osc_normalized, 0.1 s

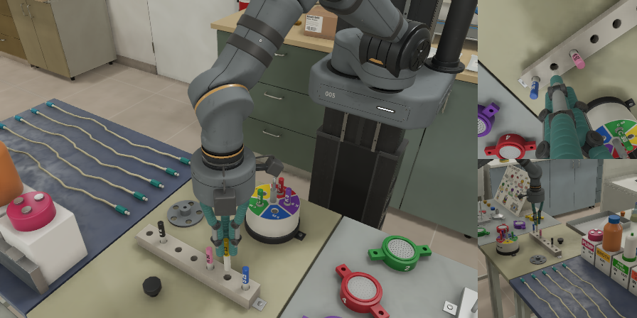R 579 -22 117, 0 0 -100, 15 -99 0, 11. Camera 952 271 657, -66 -47 -59, -57 82 -1

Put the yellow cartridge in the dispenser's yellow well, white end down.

[-0.074, -0.021, 0.104, 0.010, 0.003, 0.060, 0.89]
